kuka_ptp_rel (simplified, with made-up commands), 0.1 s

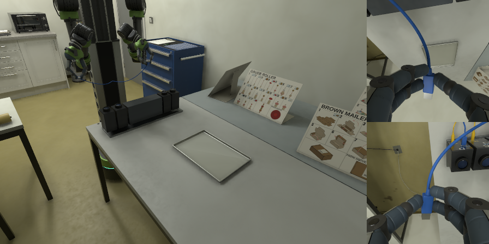R joints -2 0 139 -48 -111 -115, 444 -295 1083, 30 -6 -95, -6 100 -8, 8, tips 0 -14 145, 12 11 146, -12 11 147. L joints -39 -4 139 -64 -110 -83, 453 110 1108, 65 -2 -76, 12 99 8, 7, tips 0 15 144, 12 -7 146, -12 -11 146. Torso joints 689. Base. Camera 1684 -465 1479, -70 49 -51, 56 83 3

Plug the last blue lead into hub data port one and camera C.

R: PTP_REL {A1 0.27, A2 -2.03, A3 0.11, A4 -0.43, A5 -0.19, A6 -2.36}
R: GRIP(0.0)
L: PTP_REL {A1 -2.02, A2 -2.55, A3 0.14, A4 0.36, A5 0.05, A6 2.99}
L: GRIP(0.0)
